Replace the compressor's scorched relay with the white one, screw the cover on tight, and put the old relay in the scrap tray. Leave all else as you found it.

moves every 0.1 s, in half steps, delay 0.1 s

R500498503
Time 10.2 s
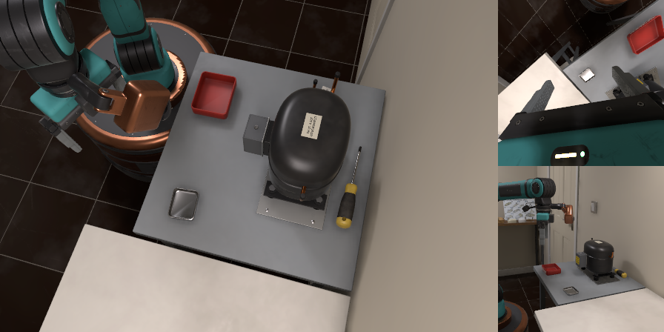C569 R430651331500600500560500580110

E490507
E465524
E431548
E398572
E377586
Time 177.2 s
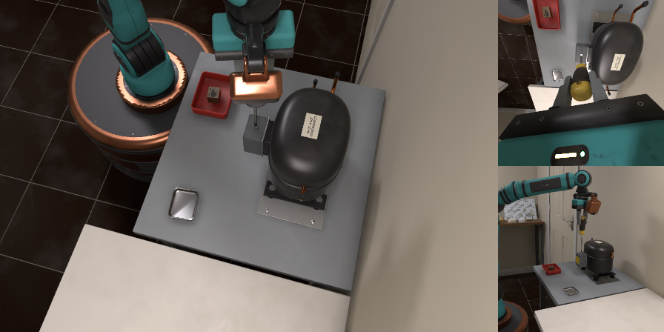C569 R496639345500600499597500525031

R496498499500354500500
R496498498500352500500
R498498499500352500500
R500496500500352500500
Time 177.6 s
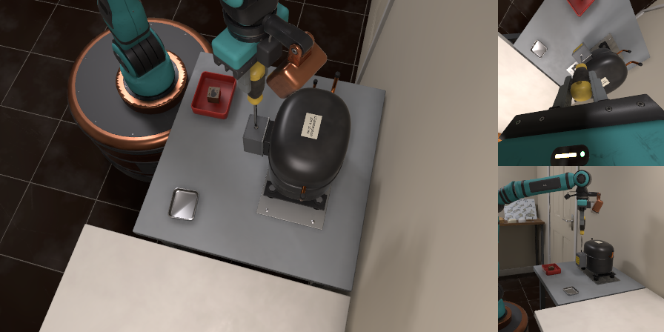C569 R496639344501600499557500582031

R500496500500354500500
R500496500500354500500
R500498500500354500500
R500498500500352500500
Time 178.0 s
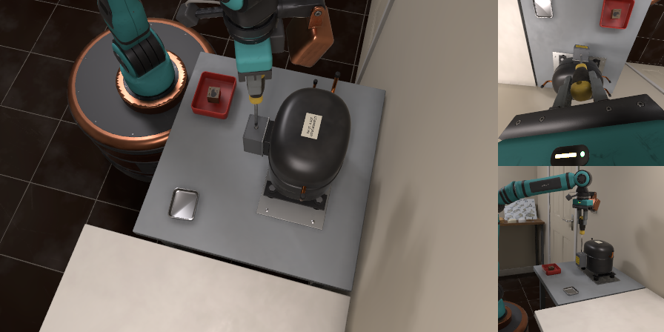C569 R496639344501600500480500598031

R500498500500352500500
R500496500500354500500
R502496501500372500500
R501498502500394500500
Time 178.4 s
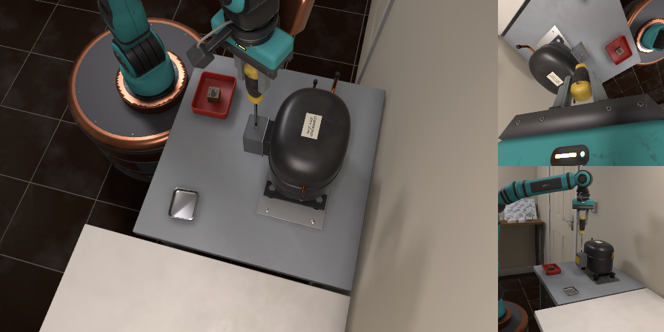C569 R496639344501600501411500545031

R501498502500430500500
hold
hold
R500498502498496500500
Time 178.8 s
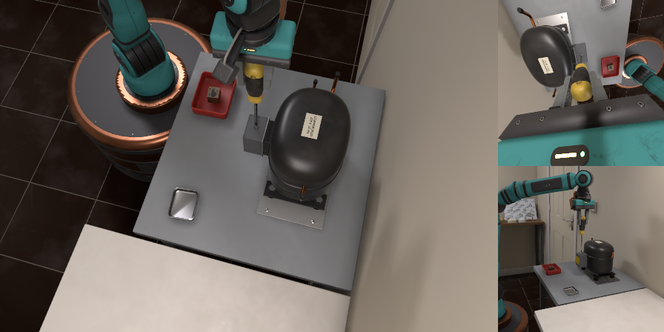C569 R496639344500600502401500517031

hold
hold
hold
R498506502
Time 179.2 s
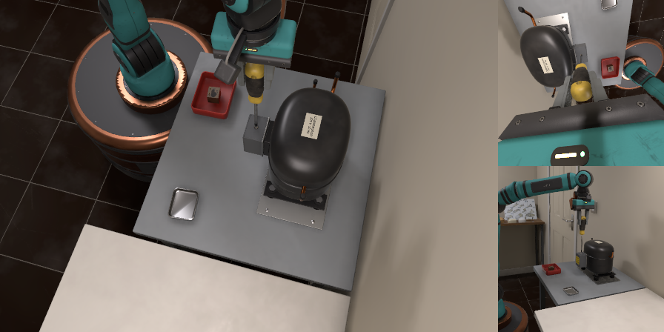C569 R496639344500600501401500516031

R498514502500506500500
R498516502500516500500
R498508502500534500500
R498504502500570500500
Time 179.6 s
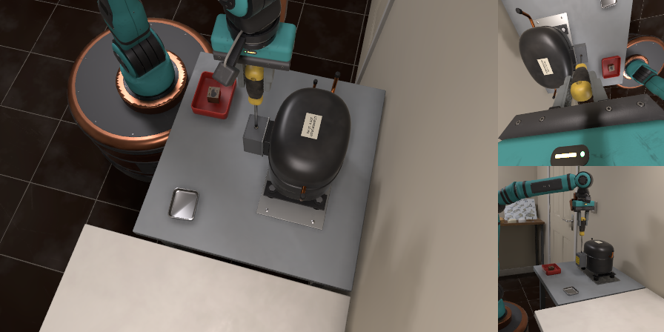C569 R496641344501600501403500523031

R498504500502606500500
R496506501502632499500
R495506503502644499500
R496506505500648500500
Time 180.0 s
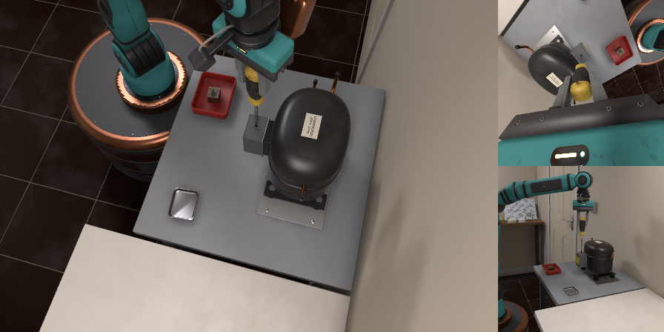C569 R496641344501600501427500569031

R498504506500650500500
R497504505500650500500
R499504504500648500500
R498506504500648500500
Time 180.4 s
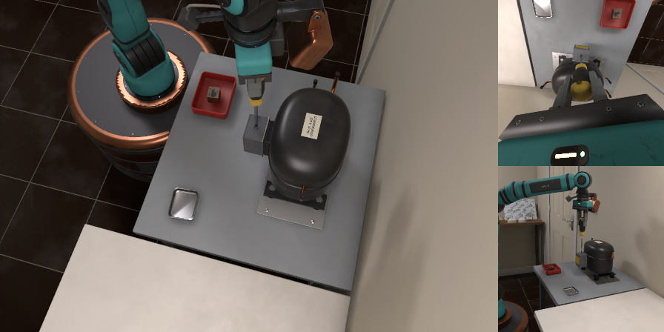C569 R496641344501600500500500600031

R498506504500648500500
R499506504500650500500
R500504504500650500500
R501504504500650500500
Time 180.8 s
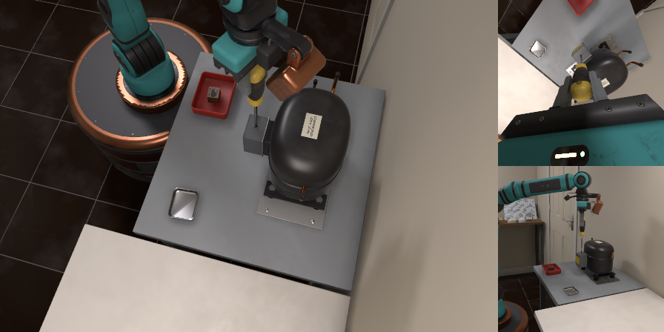C569 R496641345501600499579499561031

R502504504500648500500
R503504504500648500500
R501504502502648500500
R502504502502650500500
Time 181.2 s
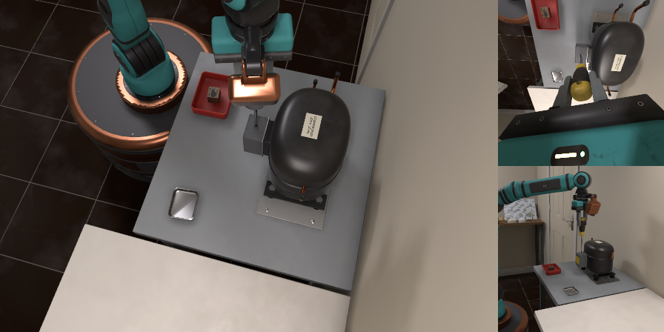C569 R496641345501600499600499494031

R502504502502650500500
R503506501500650500500
R503504501501648502500
R501504499501648501500
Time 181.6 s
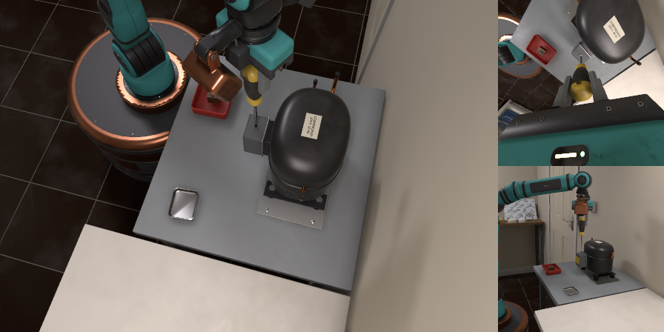C569 R496641345500600499564499423031

R501504498503650499500
R498504499501644498500
R498496500500608500500
R498488502500562500500
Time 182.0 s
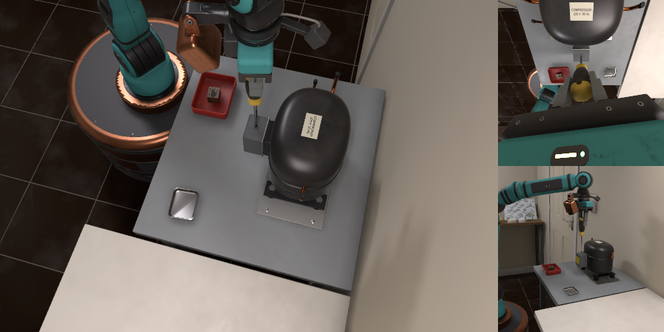C569 R497641344499600500482500402031

R498486502500510500500
R499486502500472500500
R497490503500430500500
R498494502500394500500
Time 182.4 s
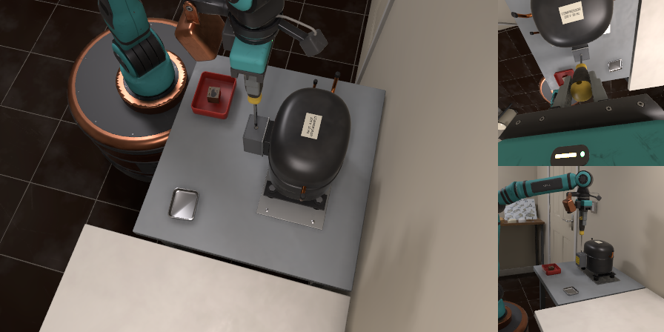C569 R497639344499600500481500402031

R499496504500370500500
R498496506498358500500
R497496505498354500500
R496496505498354499500
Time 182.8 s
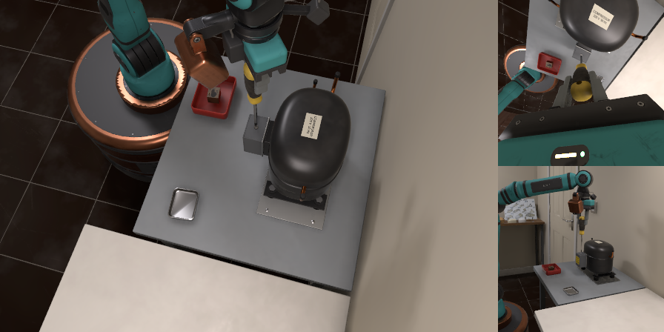C569 R497639345499600500557500418031

R496496502498354499500
R496498501499354499500
R496498500499352498500
R494498502500352500500
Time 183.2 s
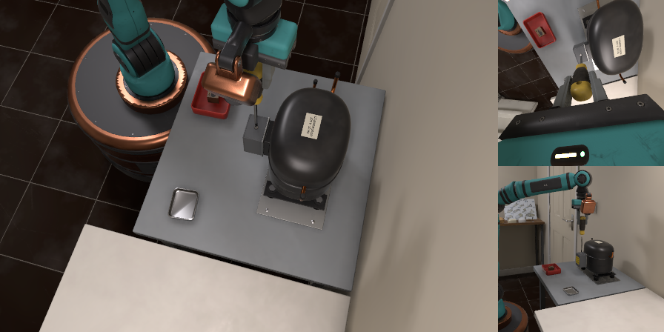C569 R496639345500600499599500485031

R496496501500352500500
R496496502498354500500
R498496501498354499500
R497498501498354499500
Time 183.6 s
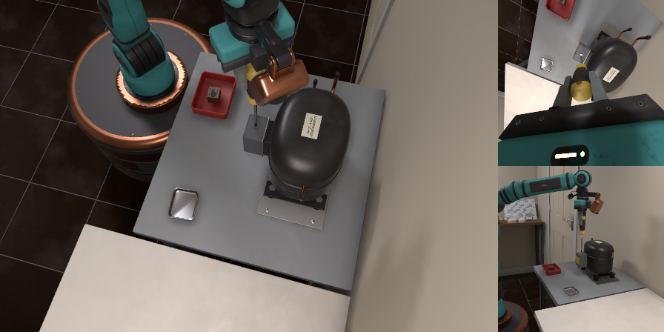C569 R496639344501600499579500561031

R498498499500354500500
R499498498500354500500
R499498498500352500500
R500496500500352500500
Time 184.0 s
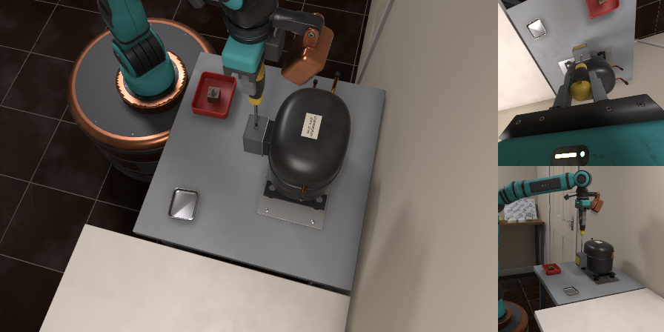C569 R496639344501600500521500598031

R500496500500352500500
R502496500500354500500
R502498501500354500500
R502498501500356500500
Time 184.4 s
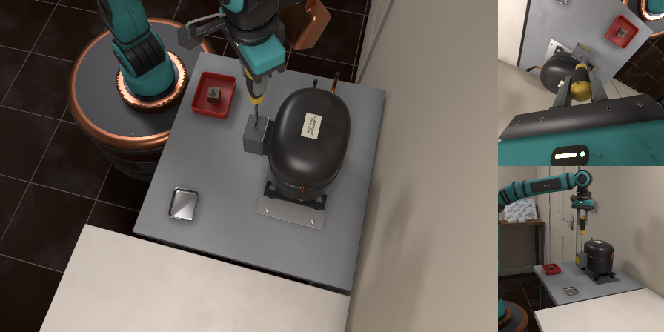C569 R496639344501600501443500582031

R500498503500370500500
R501498502500392500500
R499498503500430500500
R501498502500462500500
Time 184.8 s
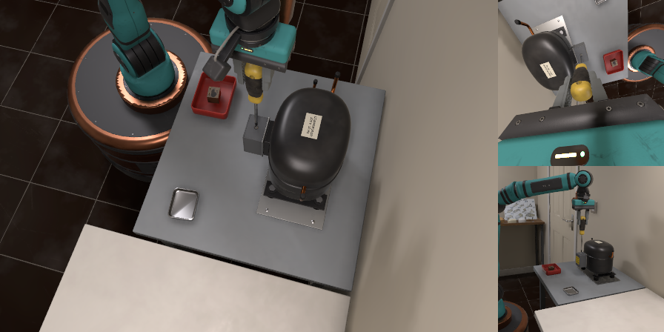C569 R496639344501600502404500526031

hold
hold
hold
R498496502498500500500
hold
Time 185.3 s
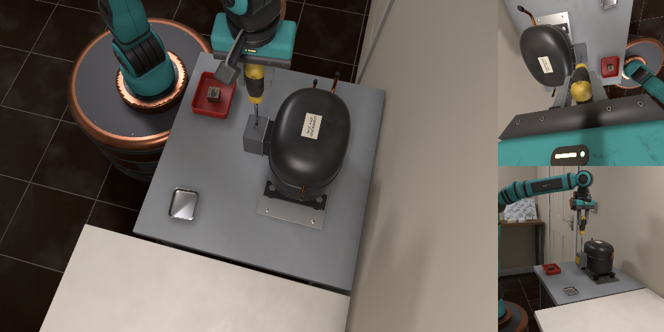C569 R496639344501600502401500516031

hold
R498498502
R498502502
R498512502500502500500
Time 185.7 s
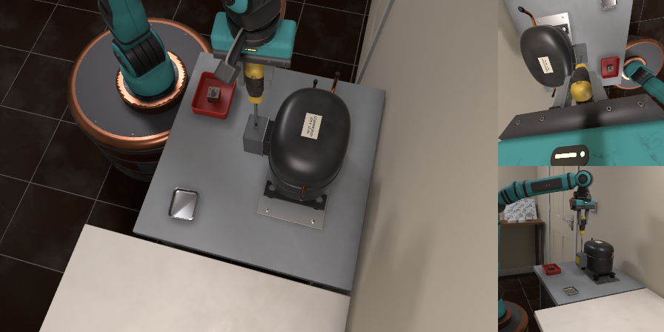C569 R496639344500600501401500516031

R498516502500510500500
R498512502500522500500
R498506502500548500500
R498506502502586500500
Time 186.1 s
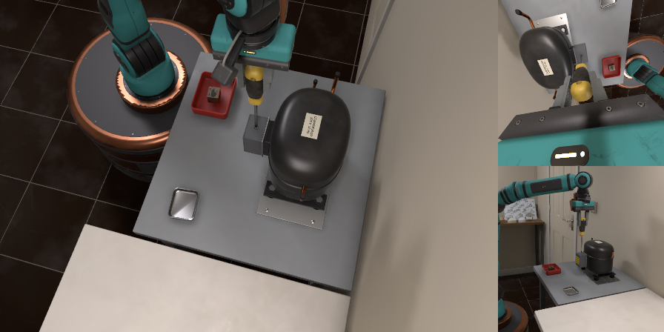C569 R496641344501600501403500522031

R499506502502616499500
R496506501502626499500
R497506502500618500500
R497506503500604500500
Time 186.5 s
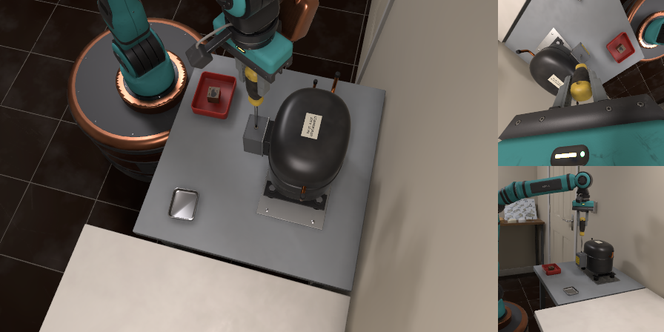C569 R496641344501600501431500572031

R497506503500592500500
R498506503500584500500
R498506504500582500500
R499506504500580500500
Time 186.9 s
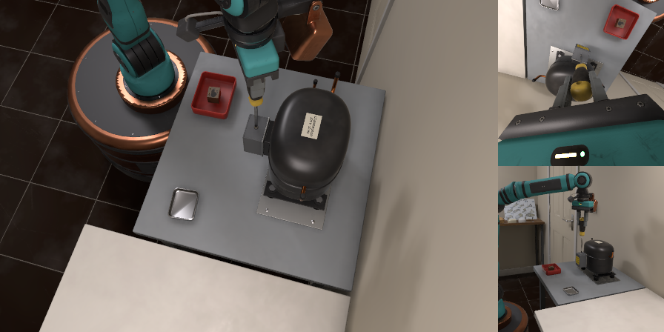C569 R496641344501600500481500598031

R499506504500580500500
R498506504500580500500
R498506504500582500500
R498506502500582500500
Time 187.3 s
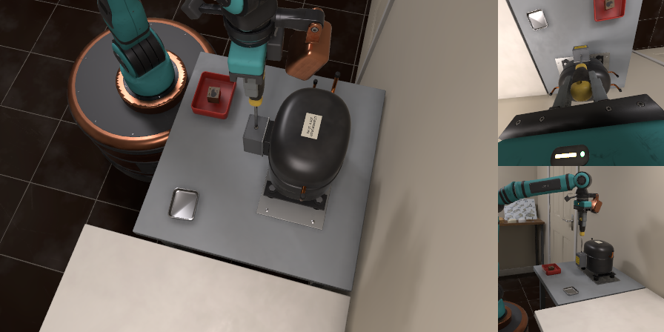C569 R496641344501600500519500598031

R499506502500582500500
R499506503500580500500
R499506503500580500500
R499506503500580500500
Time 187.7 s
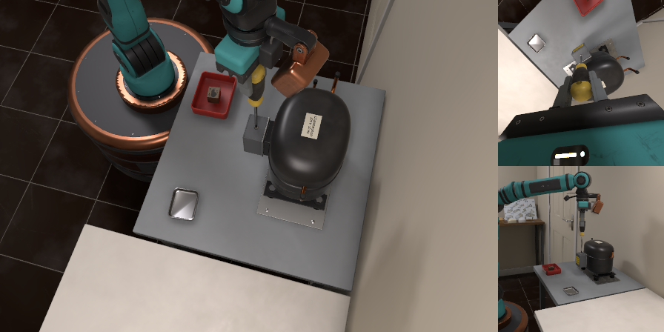C569 R496641344502600500559500581031

R500506503500574500500
R499498501500478500500
hold
hold
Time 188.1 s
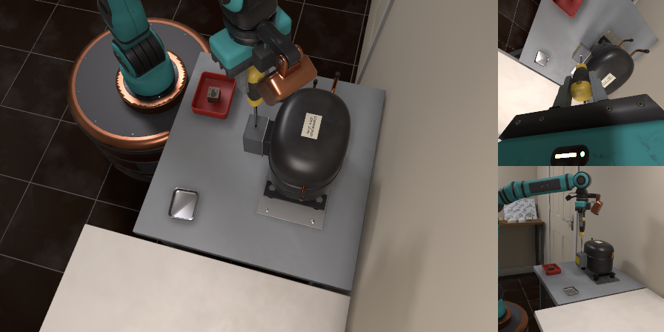C569 R496641344501600499572499569031

hold
hold
hold
R500500503500512500500
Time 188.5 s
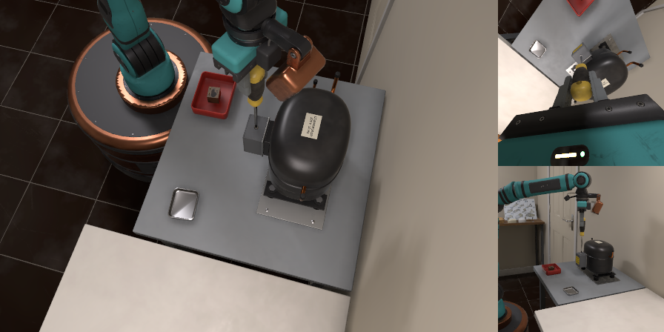C569 R496641344502600500565499576031

R500502503500524500500
R500502503500530500500
R500502503499528501500
R500502503499524501500
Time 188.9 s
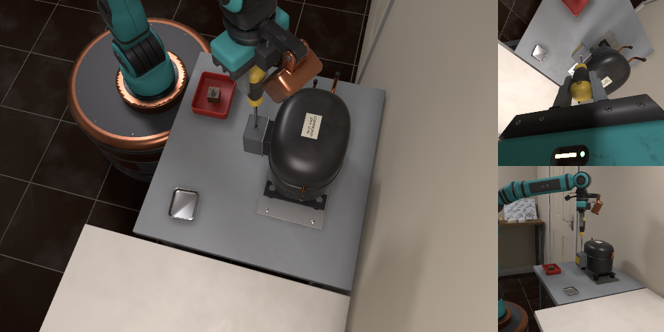C569 R496641345502600499573499568031

R500502503499520501500
R499502502500520500500
R499502502500520500500
R499502502500522500500
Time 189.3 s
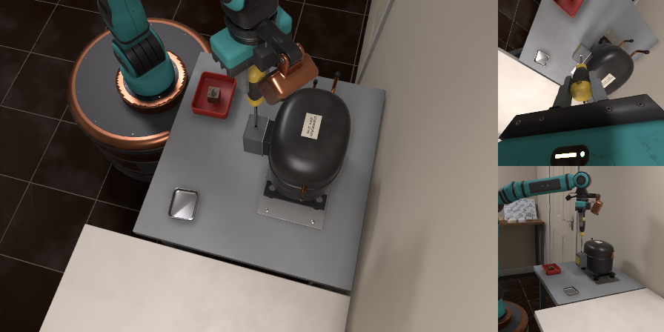C569 R496641345501600499581500559031

R499502502500522500500
R499498502500500500500
hold
hold
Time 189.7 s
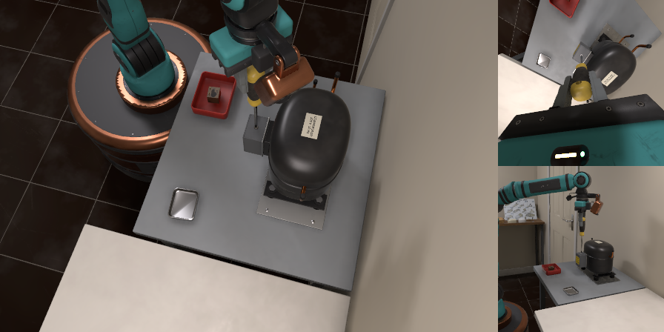C569 R496641345501600498583500555031

hold
hold
R498476503
R496454502
R484428501498498499500
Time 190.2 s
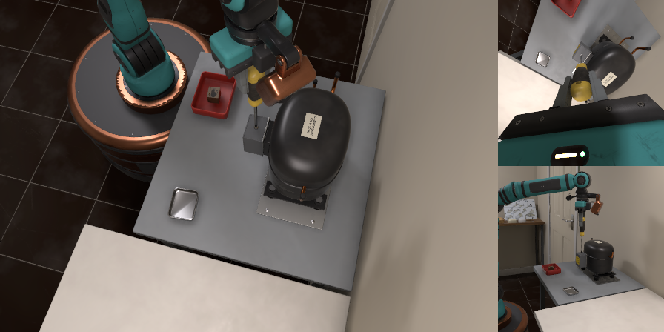C569 R496639344501600499582500557031

R468410497497496498500
R442402489495490497500
R421396474493482493500
R429424434484460484500
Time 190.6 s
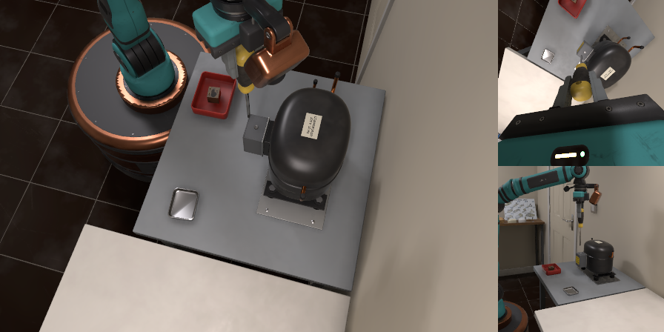C569 R491627343502600497581500559031

R453468397475440476500
R494524367472428471500
R526560359473426467500
R546584366478430466500
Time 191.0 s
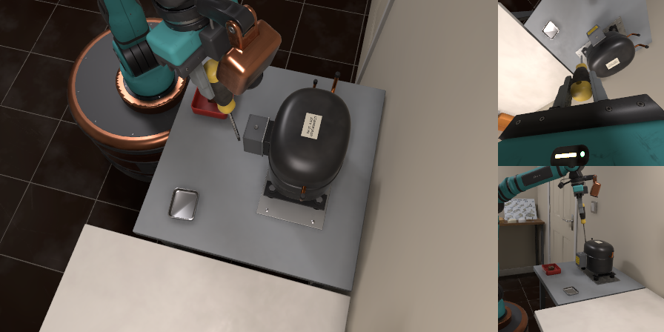C569 R484622328517598489558499581031

R559596374482434464500
R567606385487442466500
R574610395490448470500
R581616408492458475500
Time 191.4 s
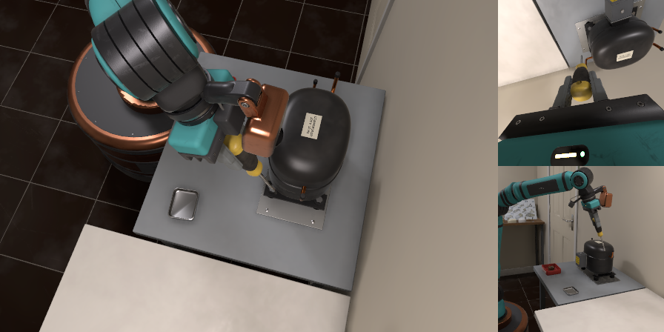C569 R494639305541591491523499597031

R588622420495468481500
R594626433498476486500
R596628442499484490500
R592626451499488492500
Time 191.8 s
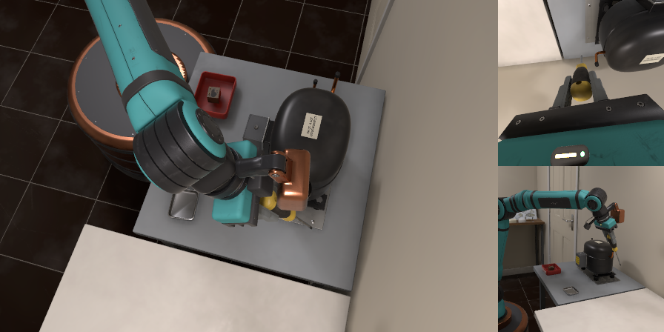C569 R506656294549587496508500600031

R581618460500492494500
R557600475500494496500
R532580489
R512548498
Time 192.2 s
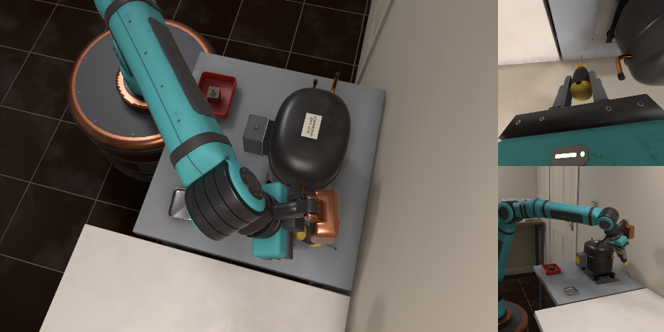C569 R519677287552586499503500600031

hold
hold
R500500502
hold
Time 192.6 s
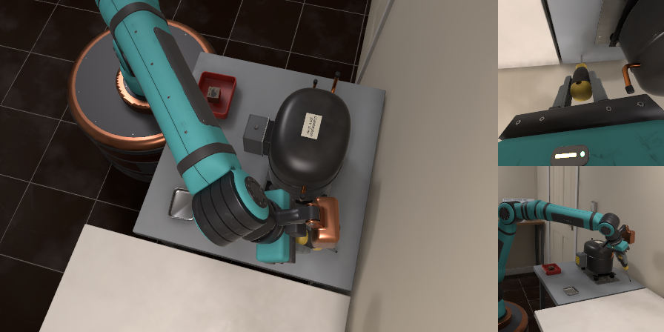C569 R519680287552586499502500600031

hold
R480512505500500518508
R458530505501500536500
R436552506501500556500
R422568504502500566500
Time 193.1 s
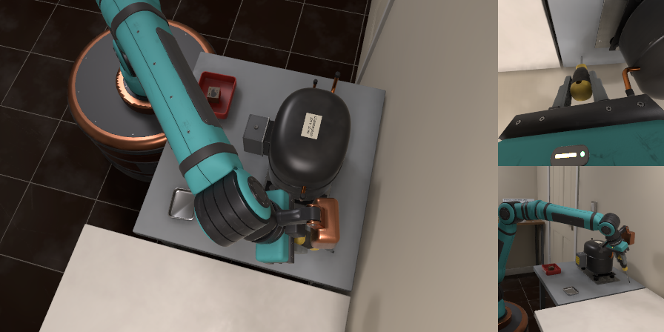C569 R516682287543590499502500600032

R420580504502500566500
R426584504502500560500
R438584504501500546500
R450582503499500532500
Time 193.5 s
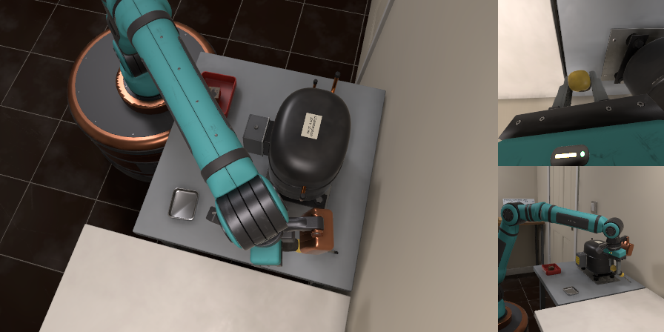C569 R504695288511599500502499600032

R462580503
R472576503
R478568505500500504500
R482558504500500502514
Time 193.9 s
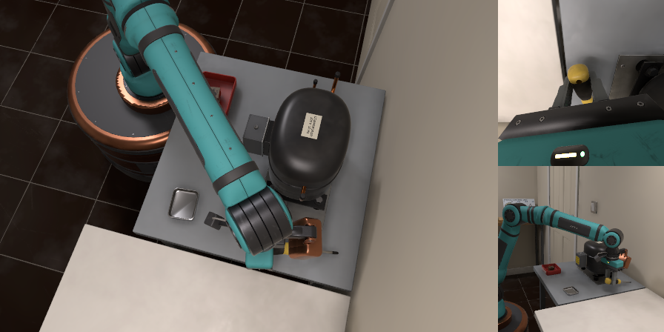C569 R498708288501600500502500600032

R488538502
hold
hold
hold
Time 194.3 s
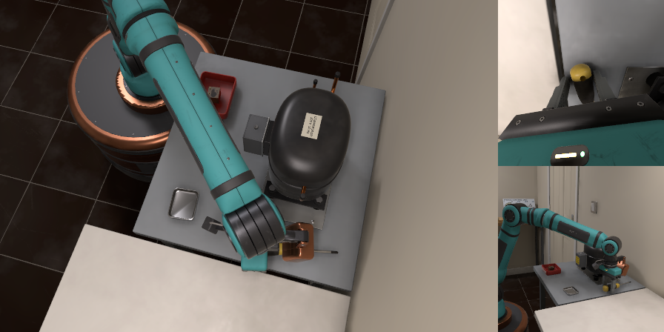C569 R496715288500600500502500600046

hold
R500492504496500482500
R500488504491500462500
R498482506486498434500
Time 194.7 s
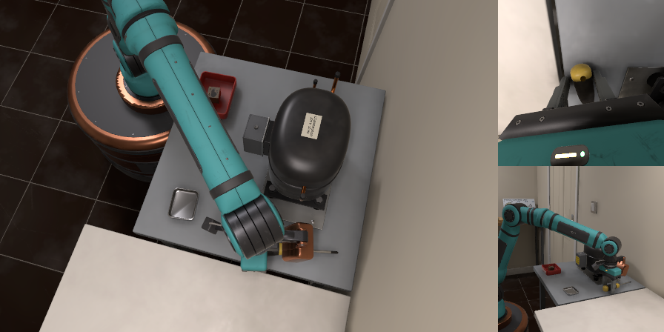C569 R497714288507600499502501600046

R498478506482498412500
R496480504480496404500
R494482504478496404500
R492488502480494418500
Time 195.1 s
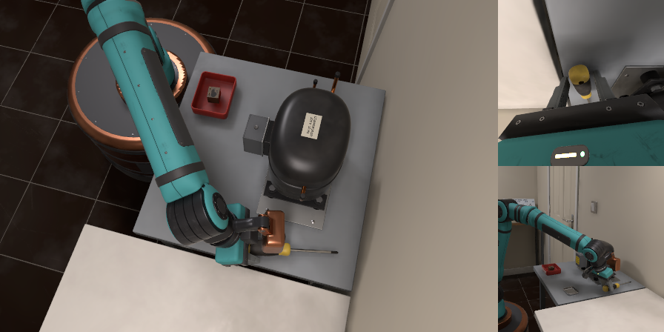C569 R497712289552585491502509600046

R492494502484496434500
R492496500489498456500
hold
hold
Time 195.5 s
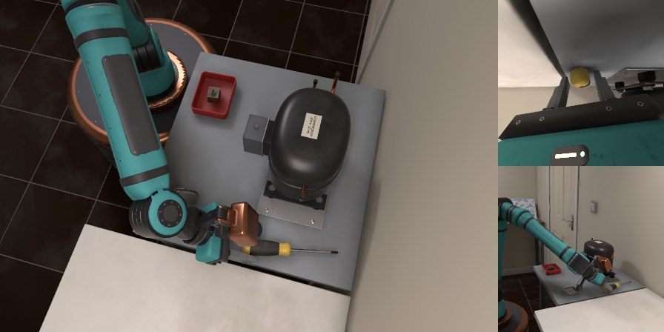C569 R496712289575565487504515599046

hold
hold
R500498502500500500494
hold
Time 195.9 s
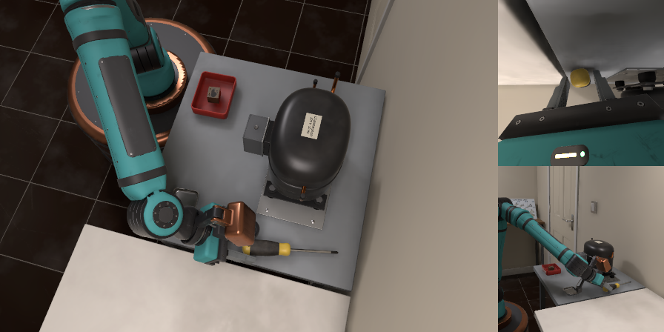C569 R495712288575564486504516599040

R500498502500498500494
hold
R498496502500500500494
hold
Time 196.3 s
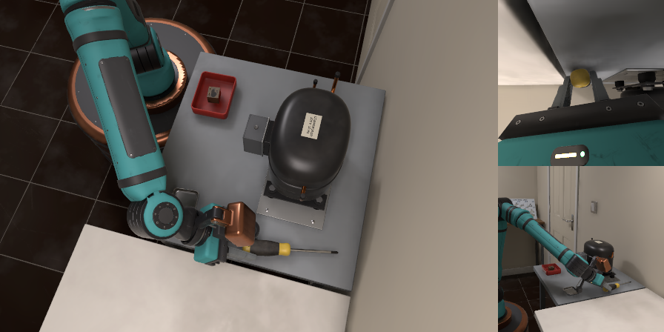C569 R496712288575564487504515599032

hold
R500496504
R500498504500500500494
hold
hold
